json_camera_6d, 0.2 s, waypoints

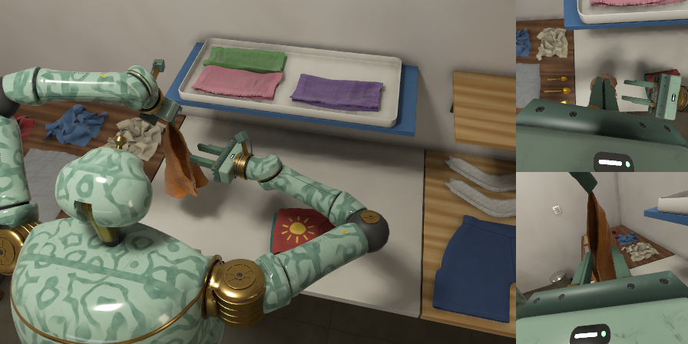R -158 -50 1250, -90 -24 36, 42 -69 59, 34. L -225 -140 1195, 16 18 97, 88 41 -22, 2. Base. Camera 1217, -4 -67 -74
{"right": {"position": [-0.158, -0.050, 1.250], "rotation": [-0.104, -0.680, -0.726, 0.420, -0.691, 0.588], "gripper": 0.034}, "left": {"position": [-0.225, -0.140, 1.195], "rotation": [0.439, -0.894, 0.093, 0.885, 0.412, -0.217], "gripper": 0.002}, "base": [0.000, 0.000, 0.000]}

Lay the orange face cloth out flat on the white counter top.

{"right": {"position": [-0.178, -0.055, 1.255], "rotation": [-0.102, -0.683, -0.723, 0.460, -0.677, 0.575], "gripper": 0.034}, "left": {"position": [-0.225, -0.140, 1.195], "rotation": [0.438, -0.894, 0.093, 0.885, 0.411, -0.217], "gripper": 0.000}, "base": [0.000, 0.000, 0.000]}
